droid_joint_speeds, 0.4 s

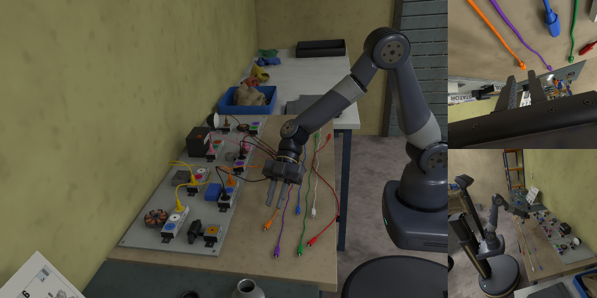R joints -11 31 97 67 47 71, 507 244 48, 21 74 -64, -96 28 1, 21. Torso joints 392. Base. Camera 372 1089 684, 26 -85 -46, -96 -24 -11

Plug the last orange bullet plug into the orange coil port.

[-0.13, 0.13, -0.09, 0.10, -0.10, -0.01, 0.81, 0.000, 0.000, 0.000, 0.000]
